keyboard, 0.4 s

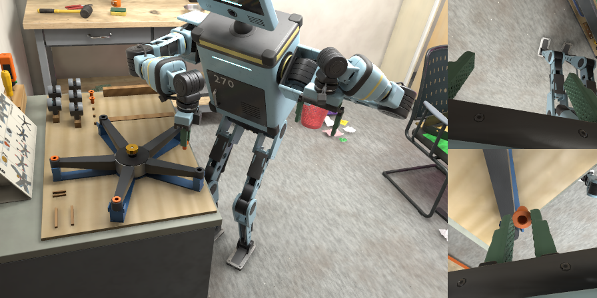R -55 761 1098, -1 100 1, 21 0 98, 22. L 349 655 1085, 0 100 0, -85 0 53, 110. Base. Camera 930, 5 58 81, 100 -9 0

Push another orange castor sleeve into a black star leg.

R> d46 f9 s44 x22
